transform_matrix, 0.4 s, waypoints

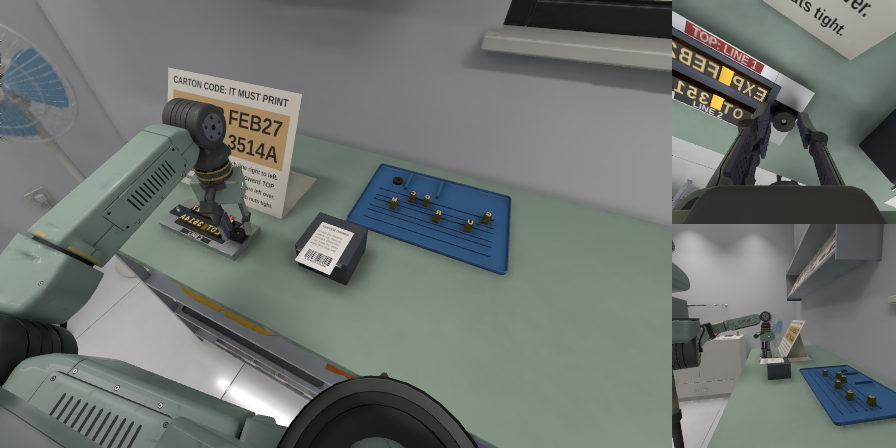R 538 384 873, 0 0 -100, 39 -92 0, 35. Base. Head 21 46. Camera 231 28 1319, 64 24 -73, 35 -94 0
matrix: 0.922 0.388 0.000 0.538 0.388 -0.922 0.001 0.384 0.000 -0.001 -1.000 0.873; gripper: 0.035
base: 0.000 0.000 0.000
head: 0.360 0.811

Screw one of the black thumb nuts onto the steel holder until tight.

matrix: 0.663 0.749 0.001 0.538 0.749 -0.663 -0.002 0.384 -0.001 0.002 -1.000 0.879
